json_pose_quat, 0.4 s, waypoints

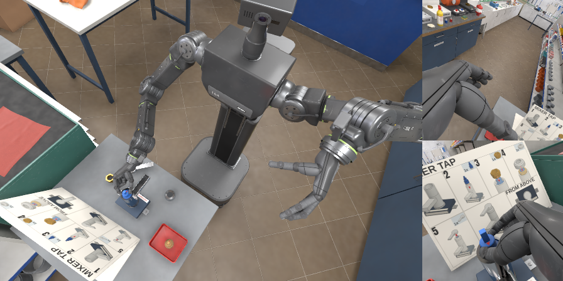R 584 -149 159, 56 60 -57, 72 -69 -2, 11, tips 12 22 104, 13 54 105, 6 38 52, -9 36 47, -18 35 43. L 449 256 628, 50 -68 -54, -71 -68 21, 81, tips 13 10 103, 18 -89 104, 3 -89 105, -11 -90 102, -24 -88 86. Base. Camera 654 175 1049, -45 -18 -88, -55 83 11
{"right": {"position": [0.584, -0.149, 0.159], "rotation": [0.190, -0.818, -0.343, -0.421], "gripper": 0.011, "thumb": [0.012, 0.022, 0.104], "index": [0.013, 0.054, 0.105], "middle": [0.006, 0.038, 0.052], "ring": [-0.009, 0.036, 0.047], "little": [-0.018, 0.035, 0.043]}, "left": {"position": [0.449, 0.256, 0.628], "rotation": [0.269, 0.825, -0.298, 0.398], "gripper": 0.081, "thumb": [0.013, 0.010, 0.103], "index": [0.018, -0.089, 0.104], "middle": [0.003, -0.089, 0.105], "ring": [-0.011, -0.090, 0.102], "little": [-0.024, -0.088, 0.086]}, "base": [0.000, 0.000, 0.000]}

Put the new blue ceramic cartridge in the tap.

{"right": {"position": [0.584, -0.149, 0.151], "gripper": 0.000, "thumb": [0.014, 0.037, 0.100], "index": [0.015, 0.040, 0.101], "ring": [-0.008, 0.035, 0.047]}, "left": {"position": [0.449, 0.256, 0.629], "rotation": [0.269, 0.824, -0.299, 0.399]}}
